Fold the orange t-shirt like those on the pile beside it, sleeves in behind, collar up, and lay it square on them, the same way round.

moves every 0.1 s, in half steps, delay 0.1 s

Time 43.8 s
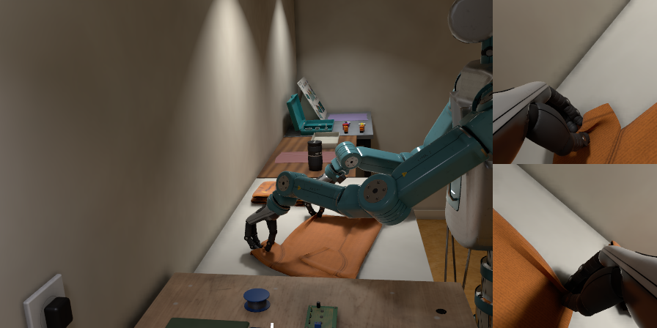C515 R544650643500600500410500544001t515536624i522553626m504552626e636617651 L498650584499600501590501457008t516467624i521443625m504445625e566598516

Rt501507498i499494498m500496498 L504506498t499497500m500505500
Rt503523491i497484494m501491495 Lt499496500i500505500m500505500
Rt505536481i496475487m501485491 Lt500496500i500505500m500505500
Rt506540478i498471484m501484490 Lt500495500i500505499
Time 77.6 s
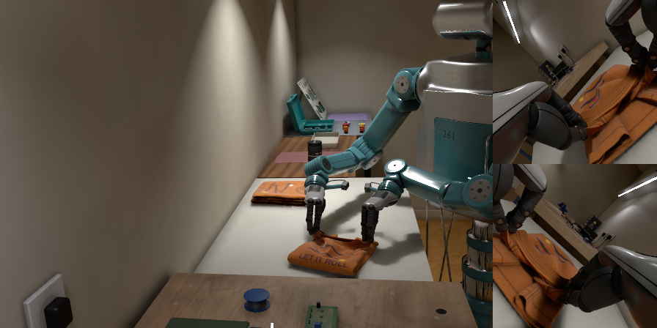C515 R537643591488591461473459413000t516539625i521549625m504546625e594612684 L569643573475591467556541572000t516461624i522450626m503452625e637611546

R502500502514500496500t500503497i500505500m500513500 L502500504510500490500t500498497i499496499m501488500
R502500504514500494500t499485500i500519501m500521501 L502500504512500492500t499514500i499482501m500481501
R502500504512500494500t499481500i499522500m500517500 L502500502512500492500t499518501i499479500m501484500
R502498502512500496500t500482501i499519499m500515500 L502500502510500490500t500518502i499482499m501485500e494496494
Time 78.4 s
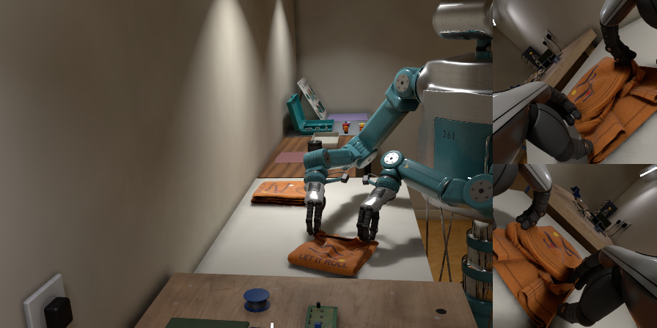C515 R538643593493597479471478407035t515522624i521572625m504571625e589610682 L570643575486597482560523577035t515478624i521428626m504428626e636609544

R502500502512500496500 L500500504510500490500
R502500502514500496500 L500500504510500492500e488492492
R502500506512500496500 L502500508510500492500
R504500510510500496500 L504500508508500494500e492492496
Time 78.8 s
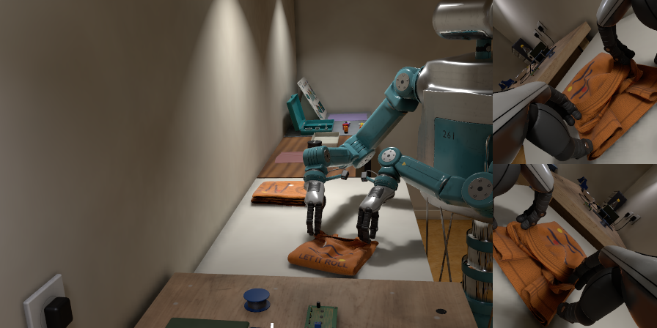C515 R538643594496599488470487405034t515522624i521572625m504571625e586610680 L571643576492599489561513578034t515478625i521429626m504428626e634608543

R506500512508500496500 L506500510508500494500e492492498
R506500510508500496500 L506500510508500494500e490492496
R506502510510500498500 L506502510508500492500e492492498
R506502510510500498500 L504500512508500494500e492492500
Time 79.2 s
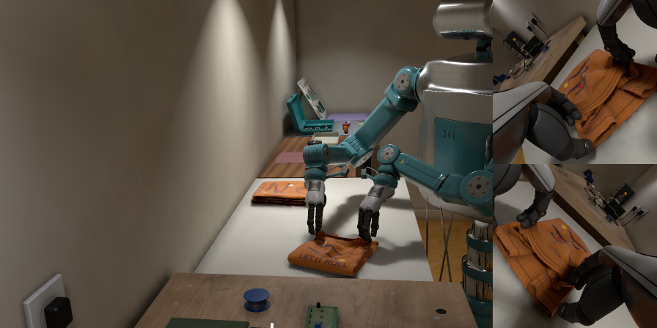C515 R539644596498600494470494405034t515522624i521572625m504571625e585608681 L572644578496600495561506579034t515478625i521429626m504428626e633606542

R506502512510500496500 L504500512508500494500e492492500
R506500512508500496500 L506502512508500494500e492494498
R506500510506500498500 L506500510506500494500e492494498
R506500510506500498500 L506498510504500496500e492492500
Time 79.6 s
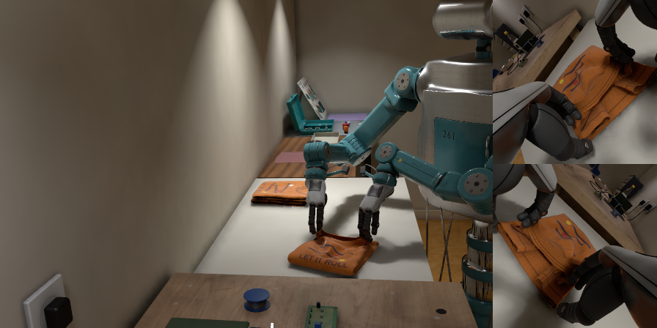C515 R540644599500600500470500405034t515522624i521572625m504571625e584608681 L573644581500600501561499579034t515478625i521429626m504428626e631605541

R506498510506500498500 L506498510504500496500e492492500
R504498510504500498500 L506500510e492492500
R506500510504500498500 L504500510504500496500e492492500
R506500510504500498500 L504498510e492492500
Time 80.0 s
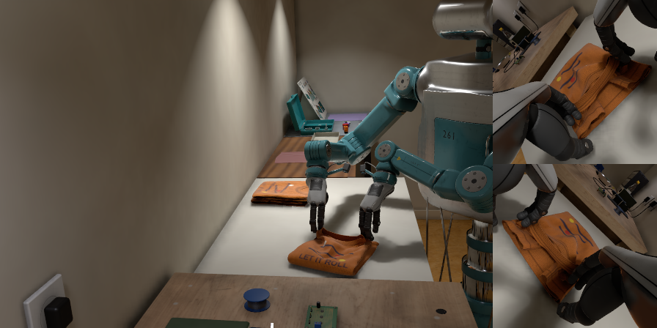C515 R542644601501600503470504405034t515522624i521572625m504571625e584607682 L575643583502600503561496579034t515478625i521429626m504428626e629603541

R504496508 L504496508e492490498
R502492504500500500500 L504492504e490488498
R502488502 L502488502498500502500e490486498
R502488502498500500500 L500488502e488486496
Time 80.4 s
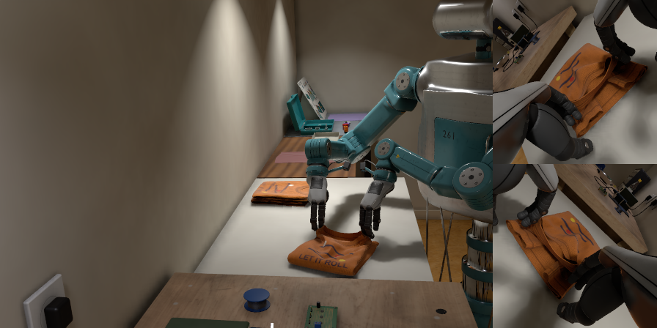C515 R542642602501600504470504405034t515522624i521572625m504571625e584606683 L575642584502600503561496579034t515478625i521429626m504428626e628601541

R498486500496500502500 L498488500498500502500e484482494
R496486496496500502500 L498484496498500502500e480476489
R496484494496500502500 L496482494496500502500e478470487
R498484492496500502500 L496484492496500502500e478470487
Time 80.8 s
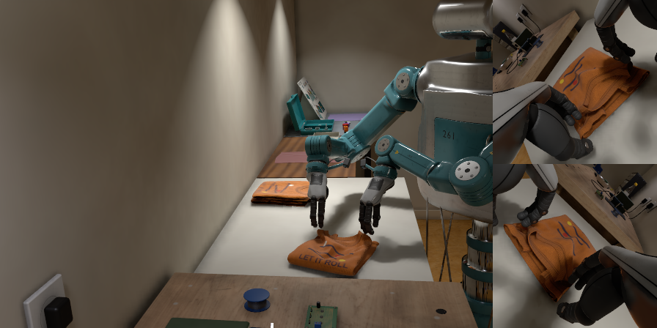C515 R542639602500600502470502405034t515522624i521572625m504571625e584606684 L575639584501600501561499579034t515478625i521429626m504428626e624596539

R498490496 Le486480492
R498496498498500500500 L500496498
hold
hold
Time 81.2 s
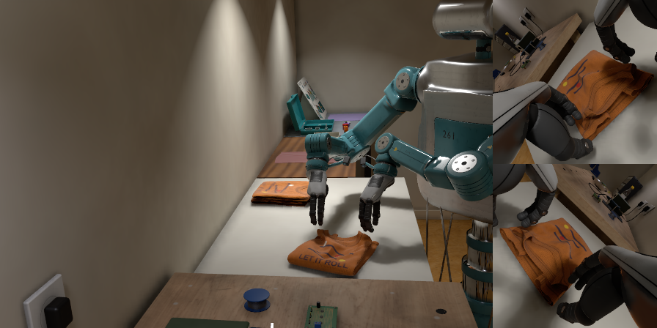C515 R541638601500600500470500405034t515522624i521572625m504571625e583606684 L575638583500600500561500579034t515478625i521429626m504428626e622594538

hold
R500500496t500499500i500501500m500501500 L496502496500502502500
R500500492498500500500t500497500i500503500m500503500 L494502492498504502500t500503500i500497500m500497500
R498502488498502500500 L490502488498506502500
R496502486496502502500 L490502486498508502500
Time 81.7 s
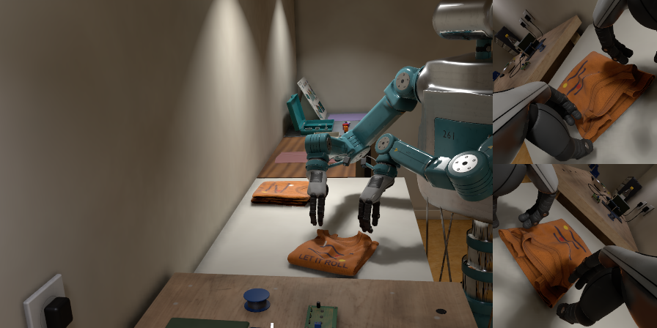C515 R541638600500600499469499405038t515520624i521574625m504574625e583606683 L573638581499600499563501577038t515480625i521426626m504426626e622593536

R496502486 L490502484498508502500
R496504486498502502500 L490502484498508502500
R496504484496502500500 L488502484496508502500
R498502484496502500500 L488502486498508502500
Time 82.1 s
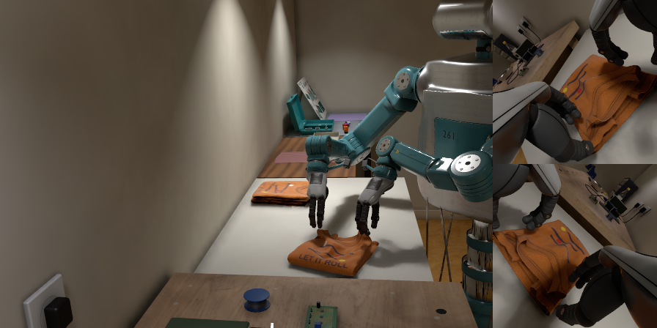C515 R541638596499600497468496405040t515520624i521575625m504574625e583607681 L571638578498600497568503574040t515481625i521426626m504425626e622593533

R498502488 L490502488498508502500
R498500490498500502500 L492502490498506502500
R498500494
L498500498
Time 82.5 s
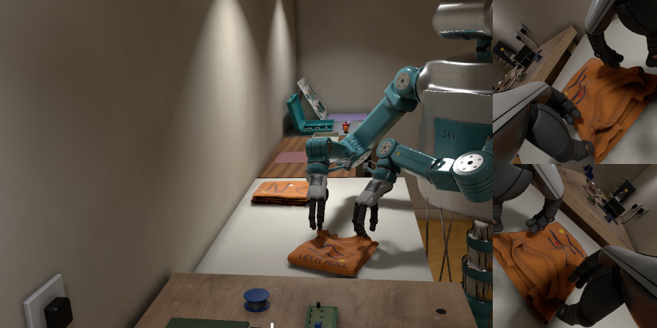C515 R540639594498600495468495405040t515520624i521575625m504574625e583608679 L569639576497600496571505571040t515481625i521426626m504425626e622592531

hold
hold
R500506500 L500504500
R500510500 L500510500
R500516500 L500518500
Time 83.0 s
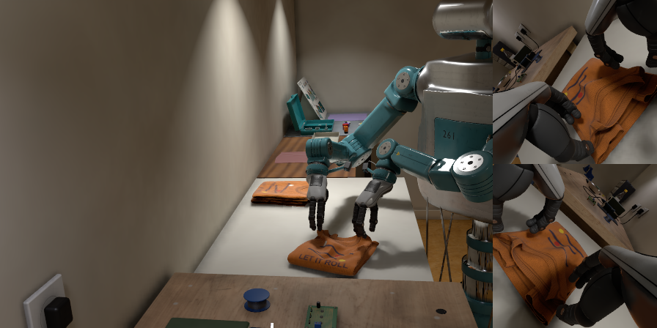C515 R540640594498600495468495405040t515520624i521575625m504574625e584608679 L569640576497600496571505571040t515481625i521426626m504425626e623592531

R502520500 L500520500
R502522500 L502520500
R502522500500498500500 L502520502
R502520500 L500522502e502502500
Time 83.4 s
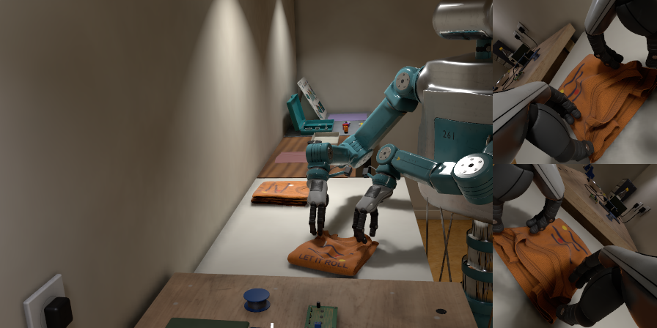C515 R540644594498600495468495405040t515520624i521575625m504574625e585609679 L570644576497600496571505571040t515481625i521426626m504425626e624594531

R502520500 L500522500
R500520500 L500520500
R500522500 L500520500e512516504
R502518500 L500518502e514520506
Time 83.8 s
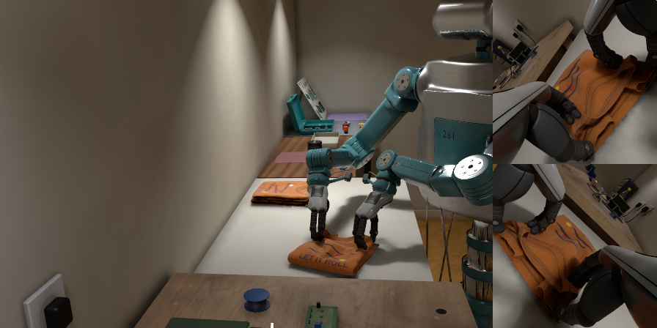C515 R541648594498600495469495405040t515520624i521574625m504574625e586610679 L570648576496600496571505571040t515481625i521426626m504425626e625596532

R502514500 L500514500e512518504
R500512502 L500510500e508512502
Lm500501500
hold
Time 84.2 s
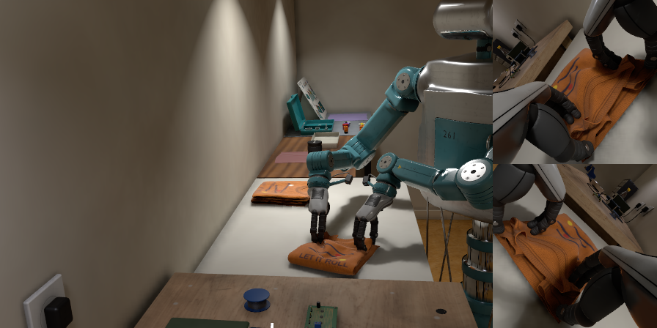C515 R541649594498600494469494405039t515520624i521574625m504574625e587611679 L569649576496600496571506571040t515481624i521426625m504425625e626598533

Rt500499500
Lm500501500
R500510500t500505500i500496500m500495500 Lt501495500i500505500m500505500
R498510498 L498508498
R498510496i500496500m500495500 L496508496t500495500i500505500m500505500
R498510498t500504500i500496500m500495500 L496510494t500495500i500506500m500505500
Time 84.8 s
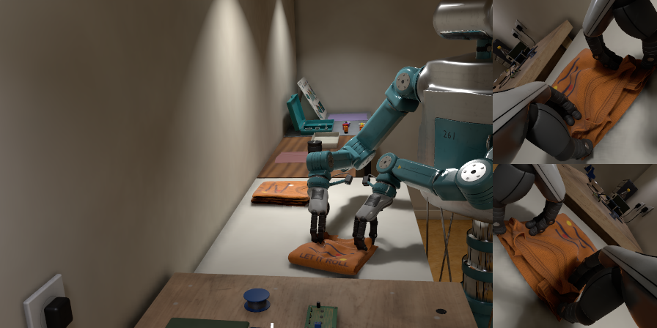C515 R540649593498600494469493405031t515524624i521570625m504570625e587611678 L569649576496600496571506571032t515477625i521430626m504429625e626598533

R498510498t500504500m500495500 L496510494t500495500i500506500m500505500
R498510496t500504500i500497501m500495500 L496508494t500495500i500506500m500505500
R498510496t500504500i500497501m500495500 L496510496t500495500i500506500m500505500
R498510496t500504500i500497501m500495500 L496510496t500495500i500506500m500505500
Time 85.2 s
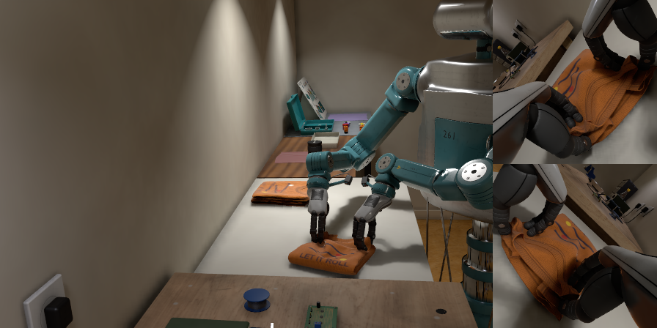C515 R540649592498600494469493405022t515528624i521566625m504564625e586611677 L568649575496600496570506571023t515473625i521435626m504435625e626597532

R498510496t500504500i500496500m500495500 L496510496t500494499i500507499m500505500
R498510496t500505500i500496500m500495500 L496510494t500493499i500507499m500505500
Rt500505500i500496500m500495500 Li500507499m500505500
R500510500t500505500i500497501m500495500 L498510496i500501500m500505500
